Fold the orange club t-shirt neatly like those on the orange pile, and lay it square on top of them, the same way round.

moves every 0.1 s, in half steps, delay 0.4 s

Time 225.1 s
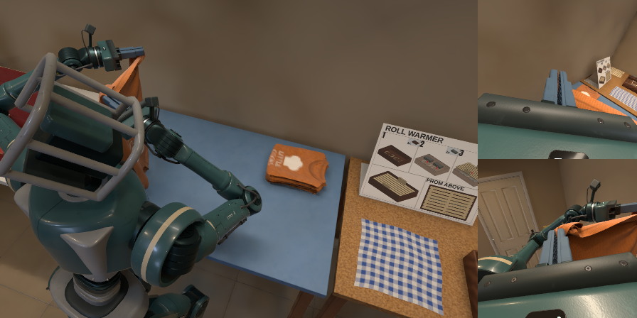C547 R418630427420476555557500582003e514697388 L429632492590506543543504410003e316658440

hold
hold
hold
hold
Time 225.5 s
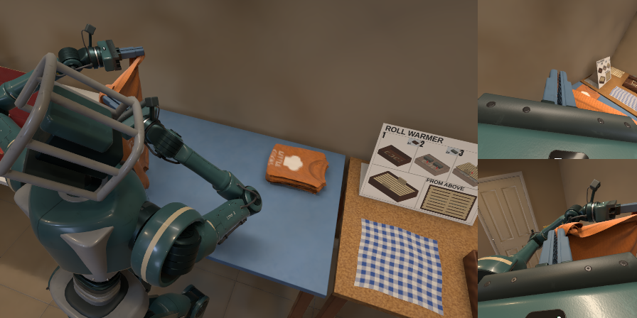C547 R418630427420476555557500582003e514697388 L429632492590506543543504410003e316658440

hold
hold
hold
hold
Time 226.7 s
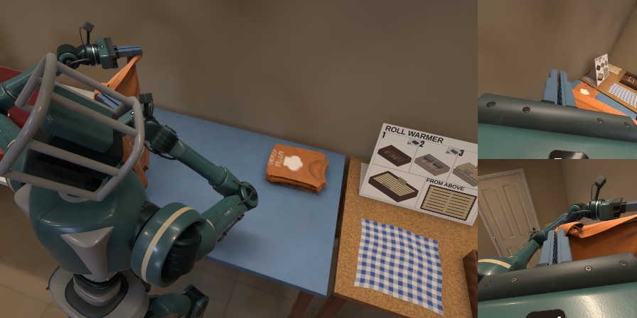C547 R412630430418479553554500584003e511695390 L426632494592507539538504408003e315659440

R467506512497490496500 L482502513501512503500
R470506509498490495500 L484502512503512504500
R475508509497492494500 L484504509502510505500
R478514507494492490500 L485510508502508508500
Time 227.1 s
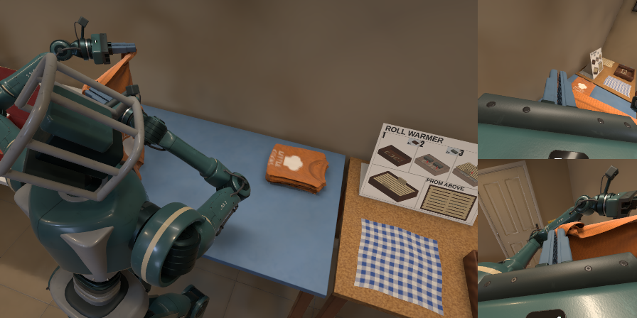C547 R402631434415483550550500586003e505691396 L420632498595510530530506405003e315659439

R480522503493490487500 L486520506503506511500
R485528503492490485500 L487530507503504511500
R490532502492490485500 L492534507503502511500
R498534499494492486500 L500534504503502511500
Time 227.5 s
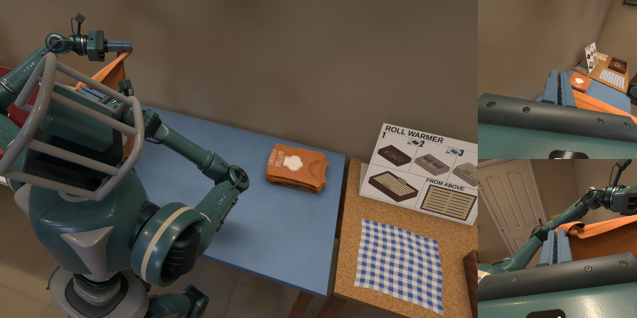C547 R397633436412487545546500589003e504686398 L416633500597513523522508403003e315659440

R507534495496494486500 L510534498503504511500
R521534491496494486500 L524536493503504511500
R533536486495494488500e544486478 L537538490503502511500
R541538483495496488500 L545538488503502511500
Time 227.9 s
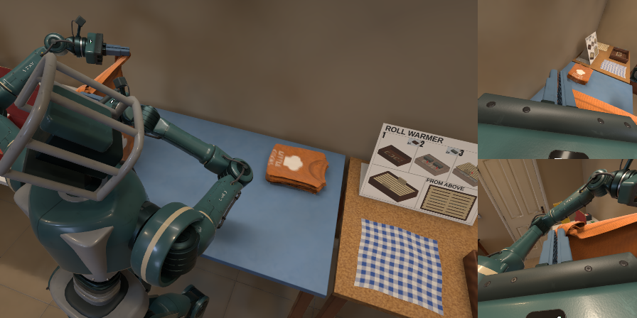C547 R394638437408499540540500592003e506679399 L414639501596520520518511402003e315659439

R543538482495496488500 L548538487502502510500
R543540482494496486500 L548540487502502508500
R543542482494496486500 L548542487504502509500
R546544481494498486500 L549544485504502509500
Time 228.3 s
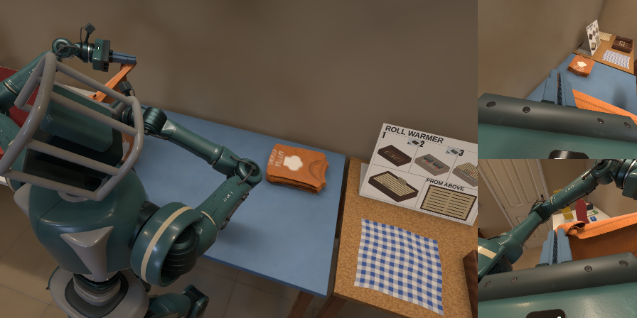C547 R399646435408508537538500593003e512677397 L419646499595527518515514402003e316659441

R547546480493498487500 L551546484502502508500
R549546481493498487500 L553546485502502508500
R550548479494498486500 L554546483502502508500
R552550480494498486500 L555548482502500508500
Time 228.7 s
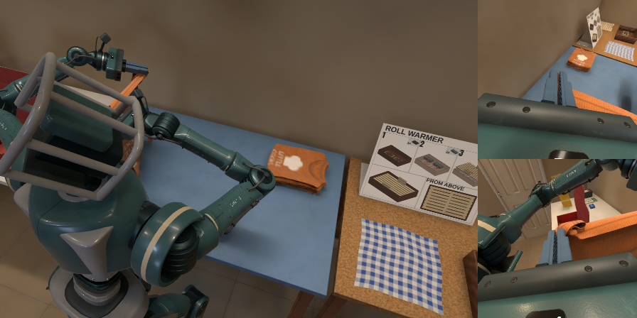C547 R408654432408518536536500593003e522676390 L429654496593533517512517402003e319660444

R554550479494498486500 L557548483504500509500e532500529
R554550479494498486500 L557550483504502509500e534500529
R554550479494500486500 L557548483502502508500e540500528
R552552478493500487500 L557550483502500508500e541502529
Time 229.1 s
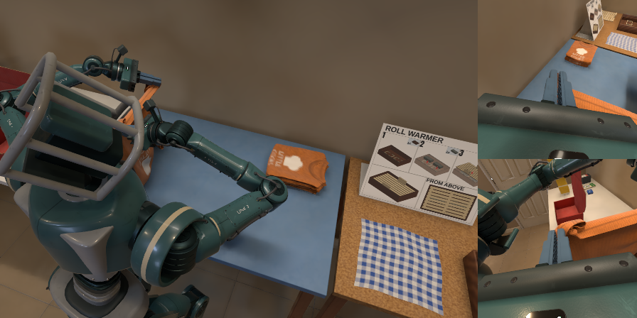C547 R419663429411528535536500593003e530678382 L440664492591538516510519402003e324661449

R552552478493500487500 L557548483502500508500
R554552479495500488500 L558550481503502506500
R554550479495500488500 L557552483503500506500
R557554478494500490500 L559552484503500506500
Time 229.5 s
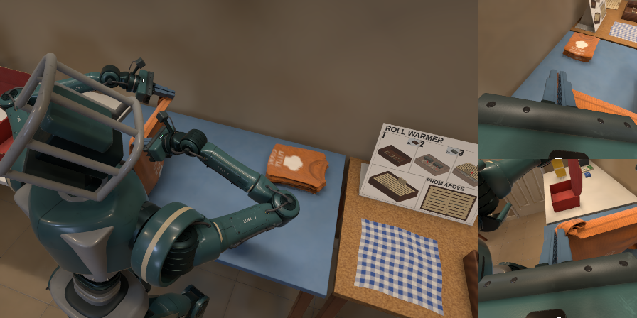C547 R430673425414538534537499593003e537680372 L451674488589543516507521402003e331662454

R557554478494502490500 L560552482502500505500
R557554478495502488500 L560554482502500505500
R555554477495502488500 L557554483503500506500
R555556477494502490500 L557552483503500506500
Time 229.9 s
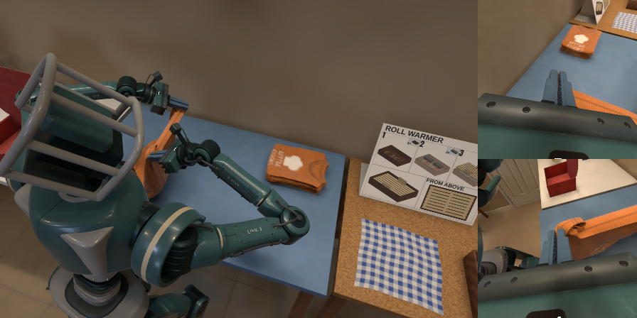C547 R442684421418545534538500593003e542683360 L463685484586548516506523403003e340663460

R557556478494502490500 L558552481502500505500e560518514
R557554478492502489500 L557552483502500505500
R554554479492502489500 L556550484503500506500
R554554479494502490500 L554550483503500506500
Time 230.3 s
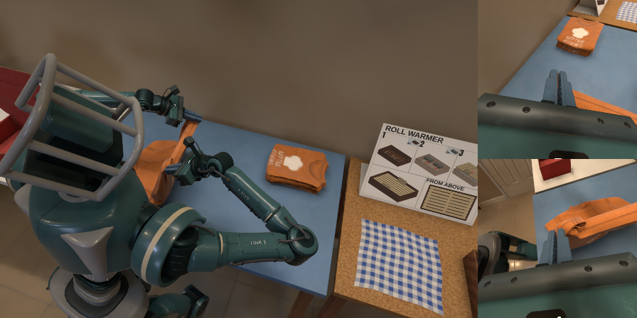C547 R454695417422552535540499592003e546684346 L475696480584551516504524403003e352667465

R554554479496504491500 L554550483502500505500
R554552479496506491500 L554550483503500504500
R552552480495508493500e500482453 L552550483503500504500
R552552480494508494500 L552550483503500504500
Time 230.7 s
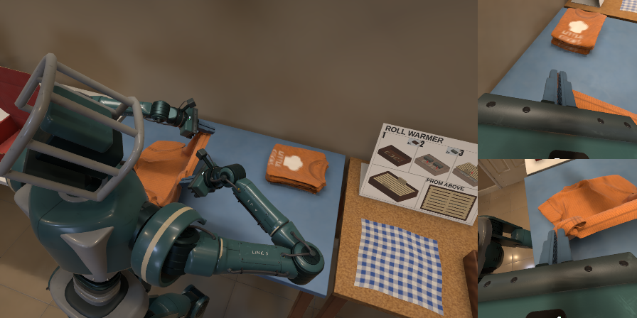C547 R465706413427559534542500591003e548684334 L487707476582555517503525403003e365671467

R553552481495508493500 L552550483503500504500
R553552481495508493500 L551550484503500504500
R553552481494508494500 L551548484503500504500e559520484
R552552480494508494500 L549546485503500504500
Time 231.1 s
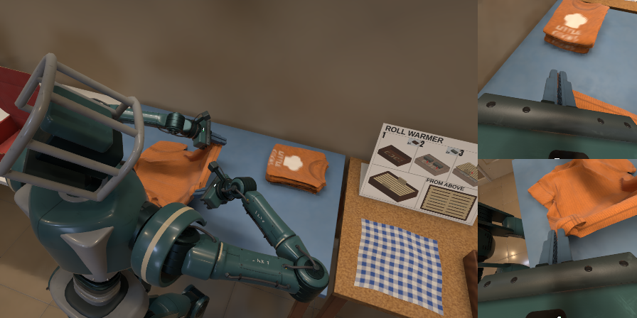C547 R476717409432564536547499588003e548682323 L498717472580558517502526404003e378678467

R549550481495508493500 L547546484502500505500
R546548481495510493500 L546544486
R546544481494510494500 L544540485503500504500
R545542483496508495500 L541540488503500504500
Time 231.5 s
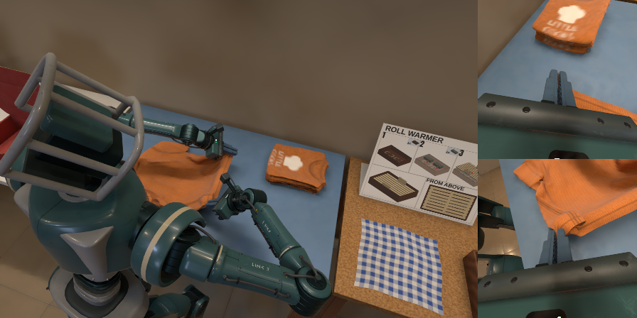C547 R487727406437568538552500585003e547680315 L509728468578560517500528404003e390683464

R541540483496508495500 L538536488503500504500
R538538484496510495500 L538534488
R538536484496510498500 L536534487501500503500
R535536485496510498500 L533532488501500503500
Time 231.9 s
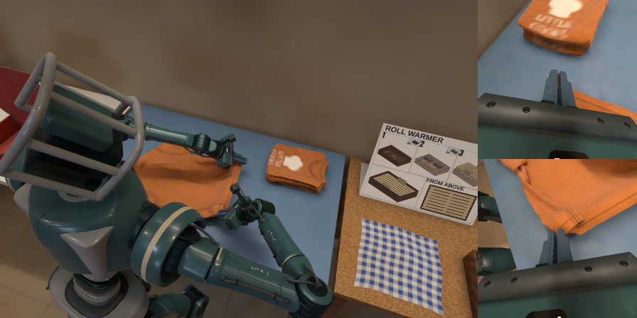C547 R497736402443571541558500582003e546678310 L519737465576562518499528404003e402687459

R532532487496510498500 L530526491503500504500
R521520491 L518516496
R510508494 L507506499
R503502495498500499500
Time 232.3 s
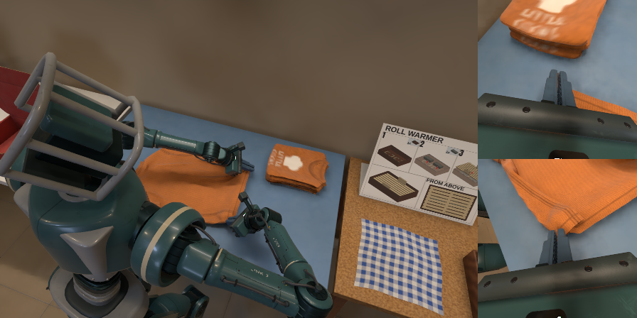C547 R505744400447573543563500578003e545677307 L526744462575564518499529404003e411691453

hold
hold
L500506500495506502510
L500510500488514505521
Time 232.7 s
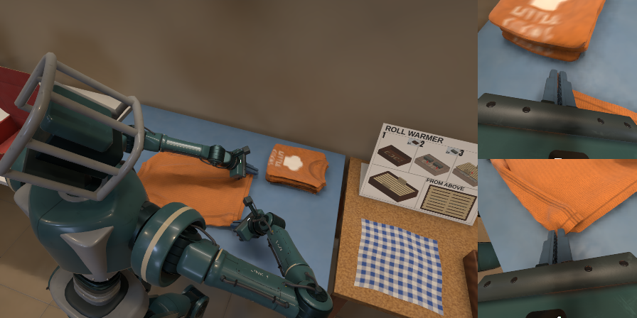C547 R508747399449574544566500576003e545677306 L530747461574564519498530405003e417691449

L499510502486516506500
L500504500486514504519e509486500
L499500502489510503500
L499494502493508501507
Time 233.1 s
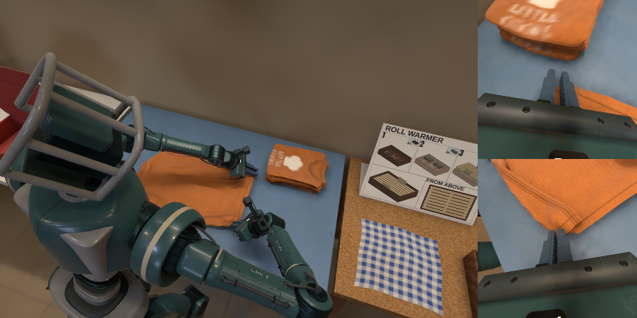C547 R508747398449574544565500576003e545677306 L530748461574566515496527404015e417691449

L491486500496506503500
L484478500500502504500
L483472502502500505500
L482472500501500507500
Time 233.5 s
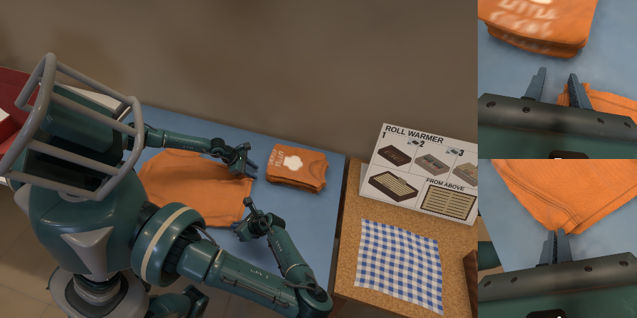C547 R508747398449574544565500576003e545677306 L530749462573569503486518403040e419688449

L480470499501502507500
L477468497502502510500
L472468497502502510500
L468468492502502510500
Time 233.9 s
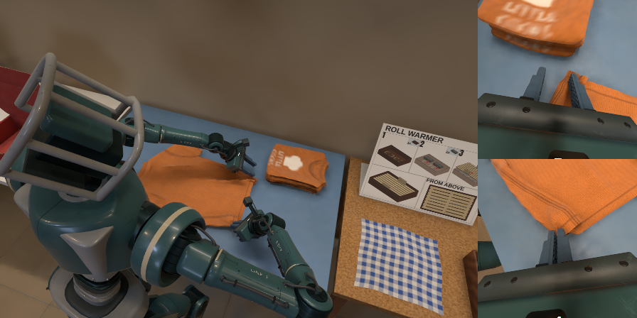C547 R508747398449574544565500576003e545677306 L527744462571571501484518403040e416686452

L462472491501502512500
L457474491501502514500
L448480488502502517500
L438486485502502522500e472460519
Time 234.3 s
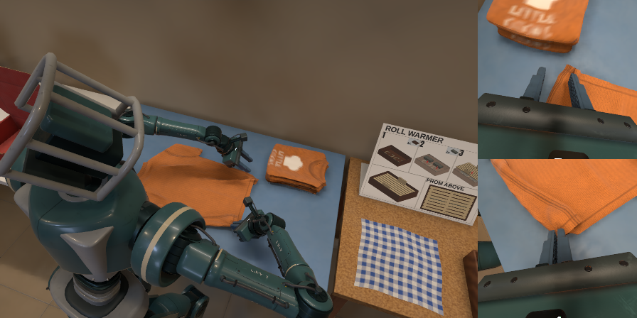C547 R508747398449574544565500576003e545677306 L521737461566575501482517403040e413680456

L424488480501502523500
L416488476502504526500
L405490470502504526500
L398490466502502526500
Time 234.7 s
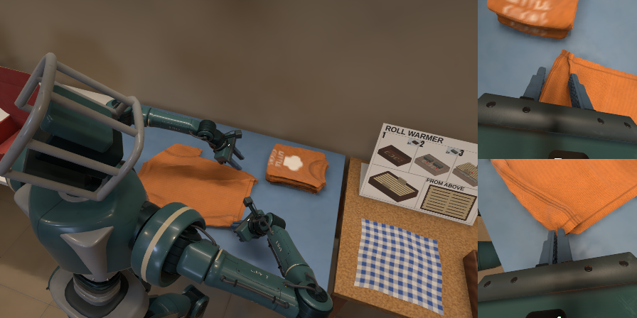C547 R508747398449574544565500576003e545677306 L511732459557582502479517404040e407673461

L391492462502502526500
L389494461501502528500
L391498462503502529500
L395500462503504529500e466466505
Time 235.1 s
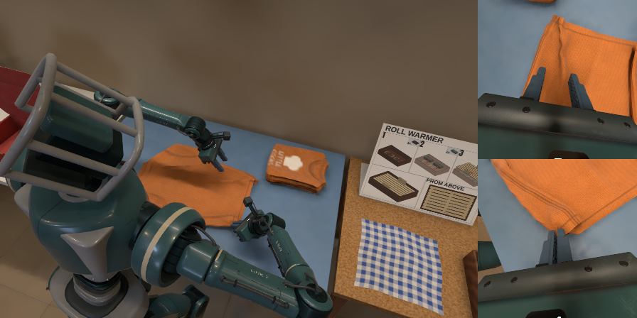C547 R508747398449574544565500576003e545677306 L493730453542591502474514404040e399665465

L402502464501502528500
L408502465500500525500
L410506466499500522500
L410510466500500521500
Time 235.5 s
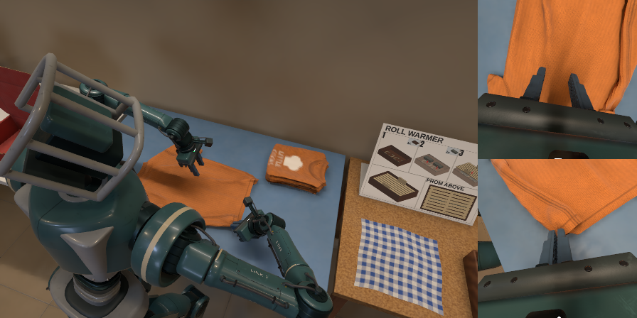C547 R508747398449574544565500576003e545677306 L470729445524597504471511405040e388659467

L414514466500500521500
L419516466501500519500
L425516467501500519500
L432516471500500518500
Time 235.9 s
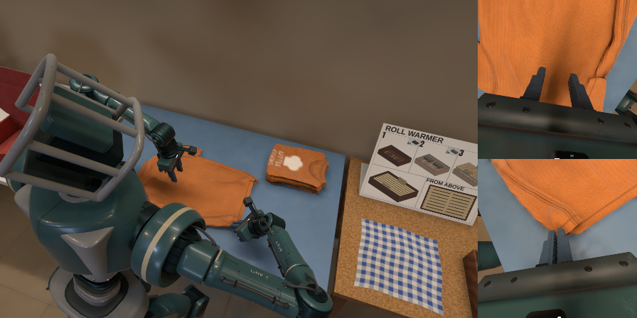C547 R508747398449574544565500576003e545677305 L450729438508600504469506405040e382654468

L444518477500500518500
L454518480500500518500e512502499
L466518484501500514500
L474518489502500508500
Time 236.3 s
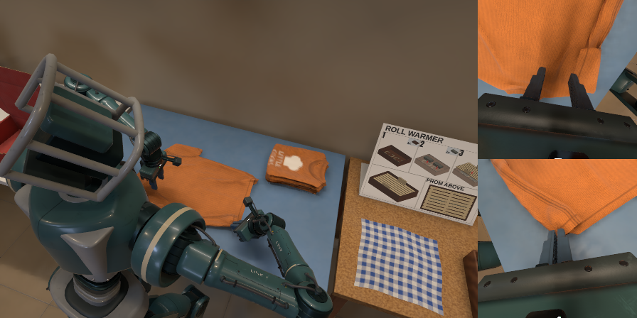C547 R508747398449574544565500576003e545677305 L433732431494600506468503405040e377654468

L481520490500500504500
L486522492500500504500
L488524493
L491522495
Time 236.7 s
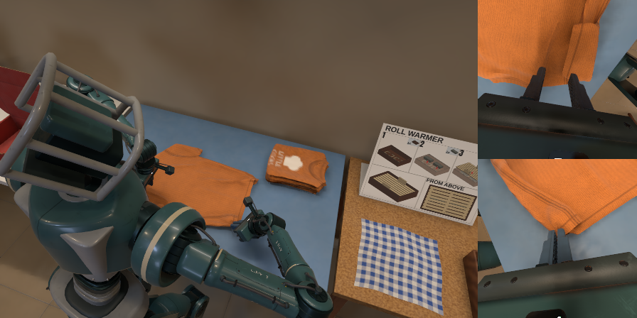C547 R508747398449574544565500576003e545677306 L424736427484598506468500405040e378655468

L493520496502500501500
L496518498501500503500
L500512500
L500504500
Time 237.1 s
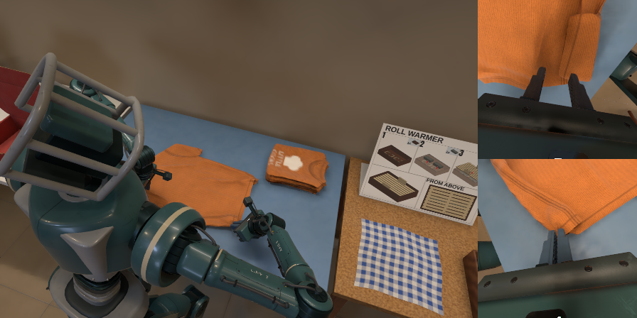C547 R508747398449574544565500576003e545677306 L421740426481598506468500405040e379658468

hold
hold
L500506500
L499512502501500498500
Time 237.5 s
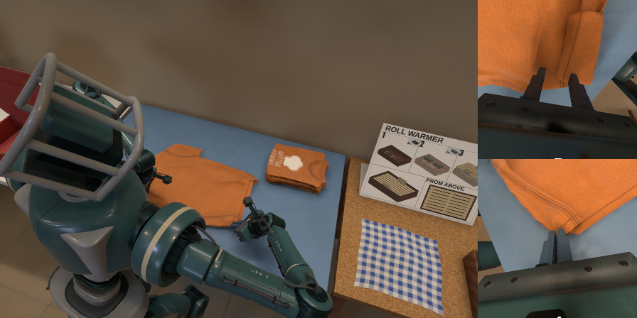C547 R508747398449574544565500576003e545677306 L421744425480598507468500405040e380661468

L497518501
L497520501503500499500
L499522502
L499520502
L497518501503500499500
